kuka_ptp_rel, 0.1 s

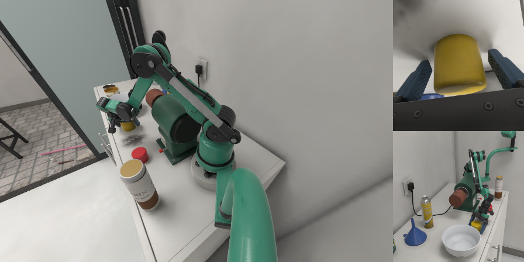R joints 12 53 139 -28 76 66, 407 -171 21, 14 -50 -86, 96 27 0, 76. Camera 14 257 395, 12 -75 -65, -99 -16 0

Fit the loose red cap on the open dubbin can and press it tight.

PTP_REL {A1 -0.18, A2 -2.39, A3 -1.69, A4 -0.04, A5 0.09, A6 0.16}
